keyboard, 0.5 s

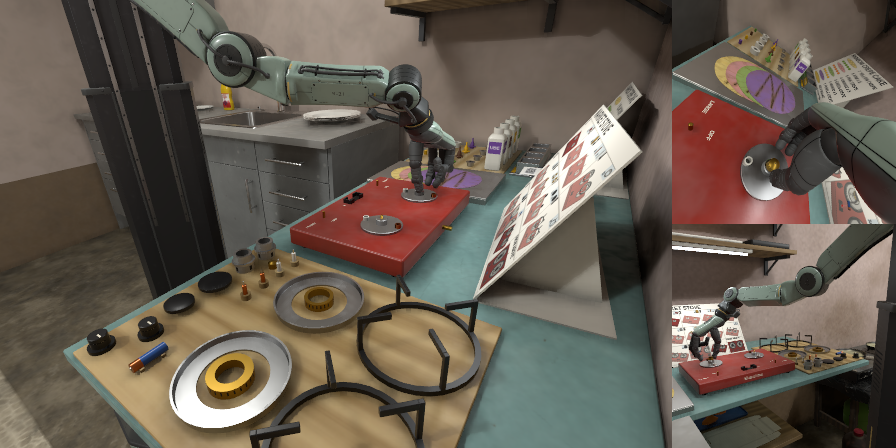R 214 287 829, 0 100 0, 77 0 64, 33, tips 18 28 149, 31 80 150, 8 81 150, -14 49 79. Base. Camera 373, -2 43 90, 100 4 0

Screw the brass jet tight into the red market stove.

> a3 w2 x14 thumb 1 3 0
